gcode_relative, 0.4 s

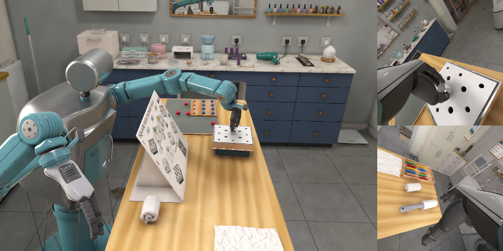R 466 -553 1072, 0 0 -100, 87 -50 0, 96, tips 15 -12 123, 21 106 124, 4 106 125. L 696 273 944, 0 0 -100, -17 -99 0, 24, tips 15 -26 124, 21 -65 125, 4 -67 126. Base. Camera 836 -1047 1588, -23 87 -44, 97 26 1

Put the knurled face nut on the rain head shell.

T2 G91 G1 X0.0 Y0.0 Z-3.4 A0.0 B0.0 C0.0 S9.2
